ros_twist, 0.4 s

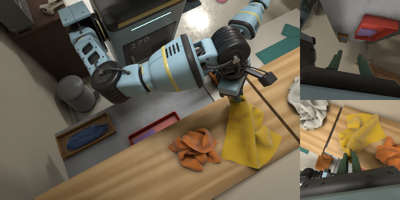R 527 82 510, 36 26 -90, 56 -83 -2, 11. L 294 123 241, 4 -88 -47, 100 -1 9, 45. Base. Camera 610 -234 1045, -35 13 -93, 47 88 -6

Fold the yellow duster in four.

right_twist: {linear: {x: -0.098, y: -0.018, z: 0.117}, angular: {x: 0.08, y: 0.06, z: 0.09}}
right_gripper: {position: 0.008}
left_twist: {linear: {x: -0.005, y: 0.053, z: 0.003}, angular: {x: -0.19, y: 0.05, z: -0.01}}
left_gripper: {position: 0.045}
cmd_vel: {linear: {x: 0.000, y: 0.000}, angular: {z: 0.000}}
